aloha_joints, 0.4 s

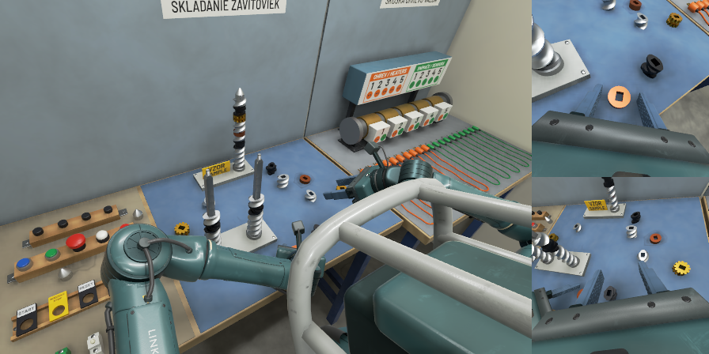R joints 139 88 -123 131 -97 55 25, 450 -292 145, 71 29 -64, 38 -93 0, 62. L joints 105 -1 -110 114 -139 63 99, 394 -155 18, 60 -46 -65, -62 -79 -2, 62. Torso joints 209. Base. Camera 61 175 651, 65 -41 -64, -48 -87 7
[1.829, -0.023, -1.919, 1.993, -2.431, 1.097, 1.720, 0.56, 2.433, 1.543, -2.144, 2.280, -1.700, 0.963, 0.437, 0.56, 0.209, 0.000, 0.000, 0.000]

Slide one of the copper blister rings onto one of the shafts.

[1.829, -0.023, -1.919, 1.993, -2.431, 1.097, 1.720, 0.17, 2.433, 1.544, -2.144, 2.280, -1.700, 0.963, 0.437, 0.56, 0.209, 0.000, 0.000, 0.000]
